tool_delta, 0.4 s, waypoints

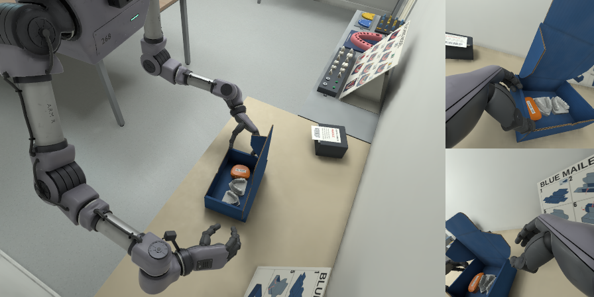R 28 772 311, 34 44 83, 94 -9 -34, 30, tips 15 25 124, 22 68 125, 5 71 125, -13 70 122, -33 71 110. L 102 858 668, -27 61 -75, -95 -5 30, 72, tips 17 -1 124, 24 -87 125, 5 -90 125, -15 -90 122, -37 -90 109. Base. Camera 944, 2 79 61, 100 -3 0

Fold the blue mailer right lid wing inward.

R516526551504508498501t500498499i500501499m500499499r500500500l501499500 L490503507498499498501t497495501i501491500m500500500r500500500l500501500 B500500500
